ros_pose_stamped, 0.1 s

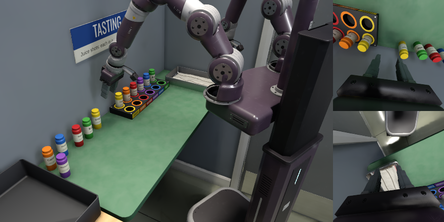R 361 -162 150, 0 0 -100, -17 98 0, 44. L 468 427 154, 31 14 -94, -42 91 -1, 44. Base. Camera -467 854 706, 66 -52 -54, -61 -79 2
right_pose: {position: {x: 0.3612, y: -0.1625, z: 0.1497}, orientation: {x: 0.088, y: -0.996, z: 0.000, w: 0.001}}
right_gripper: {position: 0.0444}
left_pose: {position: {x: 0.4685, y: 0.4273, z: 0.1544}, orientation: {x: -0.213, y: 0.961, z: 0.035, w: 0.171}}
left_gripper: {position: 0.0442}
base: {forward: 0.0000, left: 0.0000, turn_left: 0.000}

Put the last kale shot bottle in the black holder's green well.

right_pose: {position: {x: 0.3611, y: -0.1628, z: 0.1497}, orientation: {x: 0.088, y: -0.996, z: 0.000, w: 0.000}}
left_pose: {position: {x: 0.4483, y: 0.4679, z: 0.1513}, orientation: {x: -0.212, y: 0.962, z: 0.038, w: 0.170}}
base: {forward: -0.0001, left: -0.0001, turn_left: 0.000}
